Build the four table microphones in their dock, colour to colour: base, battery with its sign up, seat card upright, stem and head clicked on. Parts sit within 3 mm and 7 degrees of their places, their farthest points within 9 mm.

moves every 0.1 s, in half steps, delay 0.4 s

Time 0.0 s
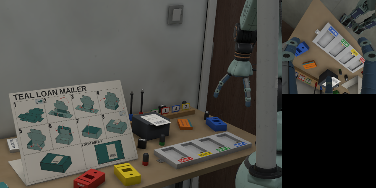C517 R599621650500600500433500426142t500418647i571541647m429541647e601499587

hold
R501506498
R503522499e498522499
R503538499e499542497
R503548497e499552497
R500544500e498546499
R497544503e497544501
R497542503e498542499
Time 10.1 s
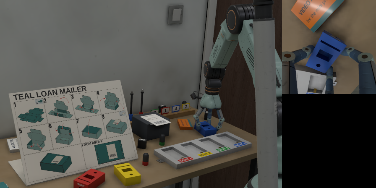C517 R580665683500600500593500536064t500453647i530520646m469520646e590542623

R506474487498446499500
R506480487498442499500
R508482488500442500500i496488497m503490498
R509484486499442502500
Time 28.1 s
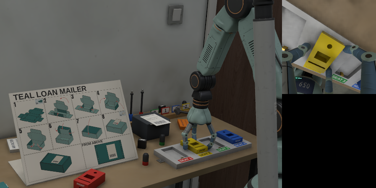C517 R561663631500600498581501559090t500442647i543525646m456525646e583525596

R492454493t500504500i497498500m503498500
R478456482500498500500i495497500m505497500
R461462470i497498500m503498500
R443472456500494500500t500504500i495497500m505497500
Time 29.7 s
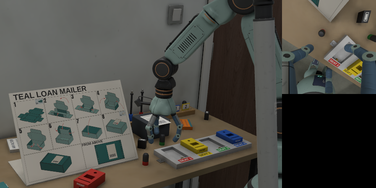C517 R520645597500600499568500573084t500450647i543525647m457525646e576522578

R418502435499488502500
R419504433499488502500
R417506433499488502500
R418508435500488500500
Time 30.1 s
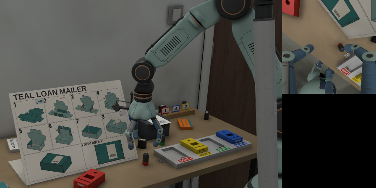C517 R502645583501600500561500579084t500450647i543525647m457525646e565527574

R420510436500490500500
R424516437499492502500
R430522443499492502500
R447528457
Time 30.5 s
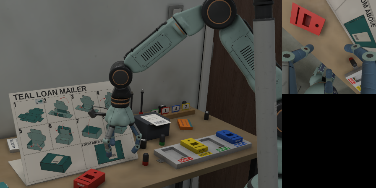C517 R484646568500600500553499584084t500450647i543525647m457525646e553535569

R465532472
R484532486
R493528496
R498516499
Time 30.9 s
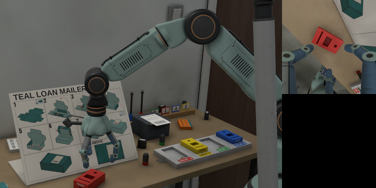C517 R468650555501600501548499588084t500450647i543525647m457525646e542546563

hold
R502502501
hold
hold
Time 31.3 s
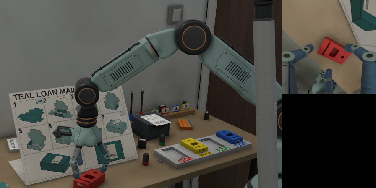C517 R464656552500600500548500588084t500450647i543525647m457525646e538550561

R501508503
R503516503
R502524501500498500500
R500530500
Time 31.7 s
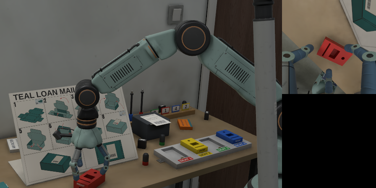C517 R464656552500600500548500588084t500450647i543525647m457525646e538550561

R500530500
R500524500i499500500m501500500
R500516500t500504500i495497500m505497500
R500510500t500503500i498499500m502499500
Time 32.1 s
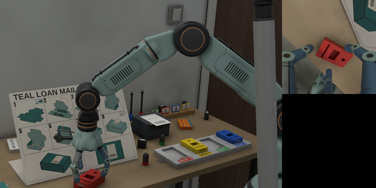C517 R465660553500600500547500588084t500450647i543525647m457525646e537552562

Rt500505499i495497499m506497499
Rt500500499i501500500m499500500
Rt500505500i496497500m504498500
Ri496498500m504498500
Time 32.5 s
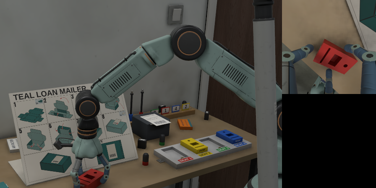C517 R465665553500600500547500588079t500452647i541524647m459524646e536554561

Rm504498500
Rt500505500i496498500m504498500
Rt500505500i500500501m504498500
Rt500505500i501500500m504498500
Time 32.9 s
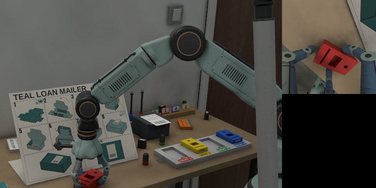C517 R465665553500600500547500588070t500458646i537521646m463522646e536554561

Rt500505500i501501500m499500500
Rt500502499i495498499m503498499
Rt500506498i489494498m509495498
Rt500509497i484491496m514492496
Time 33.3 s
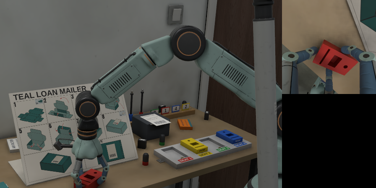C517 R465665553500600500547500588063t500463647i537521647m466520646e536554561

R500498500t500510497
R500488500
R502474501m513494497
R507462504
R517456512500496500500
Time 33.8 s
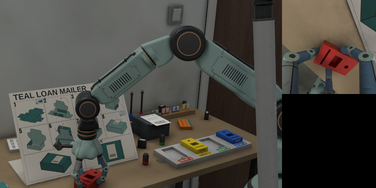C517 R465665553500600500547500588058t500465646i534519646m467518646e536554561

R536458526500490500500
R552462540500484500500
R565468551500476500500
R572474555501468498500
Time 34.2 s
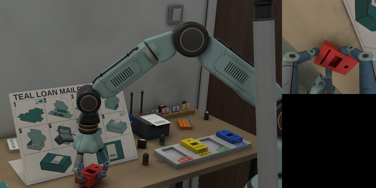C517 R467658554500600500546500589058t500466646i534519646m467518646e539549562

R576480557501464498500
R575484559501464498500
R577486559501466498500
R577488559501466498500
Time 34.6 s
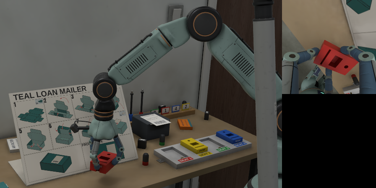C517 R480652564499600500530500595058t500466646i534519646m467518646e550538568

R578490557500464500500
R577492559500464500500
R577492559501464498500
R575492559501464498500
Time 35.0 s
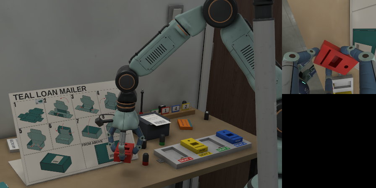C517 R497649577499600500504500600058t500466646i534519646m467518646e562529573

R578494557501464498500
R578498557503466499500
R577502559503466499500
R575504559500466500500
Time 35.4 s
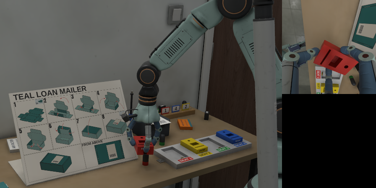C517 R514647590499600500476500597058t500466646i534519646m467518646e574523577

R570510555500470500500
R563518546503478499500
R542526533503488499500
R527534521501494498500
